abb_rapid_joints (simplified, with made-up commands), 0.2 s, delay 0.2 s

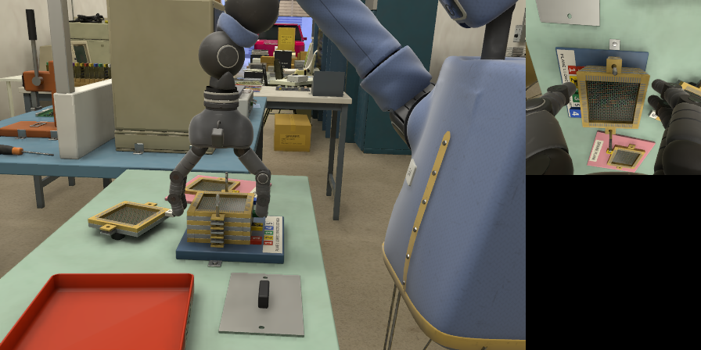R joints 139 16 -113 127 -55 32 -156, 524 37 81, 1 0 -100, 100 -5 1, 128, tips 0 -75 176, 15 75 178, -15 75 178. Torso joints 462. Base. Camera 455 829 379, -1 -96 -29, -100 0 3
MoveAbsJ [139.2,16.5,-113.4,126.9,-55.1,32.3,-156.4], v10, fine, tool0;
g_MoveTo 127.6;
Set_thumb [0.0,-75.4,176.1];
Set_index [15.2,74.6,178.0];
Set_middle [-15.2,74.6,178.1];
Set_torso [461.8];
Set_base [0.0,0.0,0.0];

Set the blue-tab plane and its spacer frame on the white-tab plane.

MoveAbsJ [138.7,16.3,-113.6,127.1,-55.0,31.6,-156.2], v10, fine, tool0;
g_MoveTo 127.9;
Set_index [15.2,73.8,177.7];
Set_middle [-15.2,73.8,177.9];
Set_base [0.0,0.1,0.0];
